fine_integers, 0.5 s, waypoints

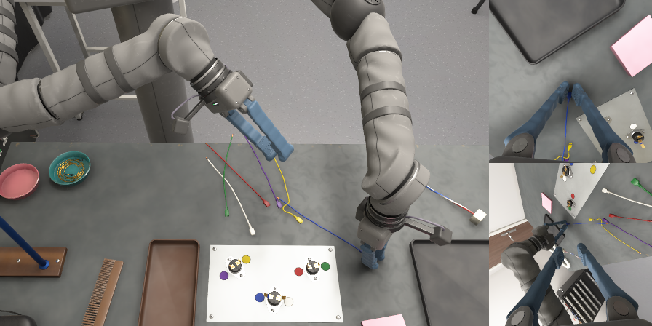R 535 156 187, 53 52 -67, -64 -27 -72, 30. L 718 302 14, 12 7 -99, 53 -85 0, 7. Camera 950 -39 805, -54 17 -82, 30 95 0
53484,15582,18744,-20045,11584,-2782,2996,71805,30212,1407,-29779,-8485,-2040,719

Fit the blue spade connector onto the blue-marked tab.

53493,15586,18744,-20044,11581,-2779,3052,67525,28218,8717,-29513,-12862,377,0
